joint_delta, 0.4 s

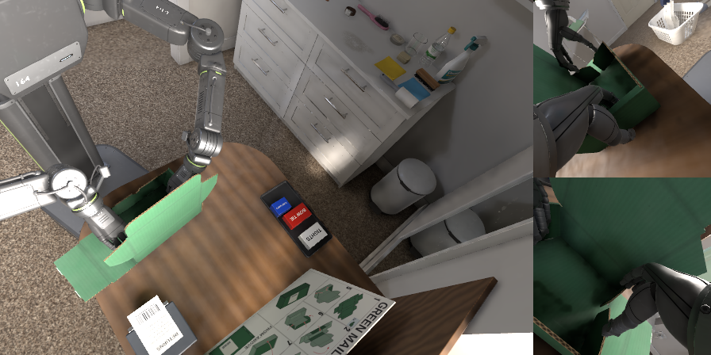R joints 84 52 -108 122 33 -69 91, 489 -172 76, 3 0 -100, 100 -7 3, 70, tips 10 -4 104, 18 77 105, 3 80 105, -11 81 102, -23 80 90. L joints 78 28 -101 81 109 -50 -56, 504 38 28, 1 9 -100, 14 99 9, 35, tips 13 -21 104, 18 -68 105, 4 -69 105, -11 -66 102, -23 -62 92. Torso joints 733. Base. Camera 797 -266 888, -11 51 -86, 82 54 22

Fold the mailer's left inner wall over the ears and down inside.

R487499493497469503515480t502509501i500500500m500499500r500500500l500502499 L446532555482563506397495t500496500i500500500r500501500l500498500 T499 B500500500
